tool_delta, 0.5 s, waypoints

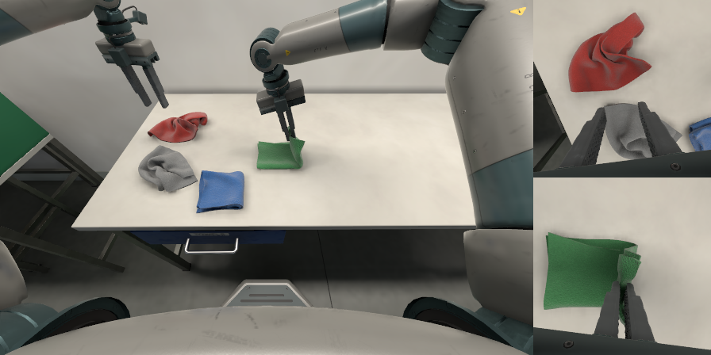R 83 392 484, 31 95 0, 95 -31 0, 8. L -361 308 548, 1 100 1, 99 0 -17, 51. Base. Head 0 52. Camera 1288, 0 79 61, 100 0 0

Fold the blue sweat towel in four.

R501430501473501499497 L500500500
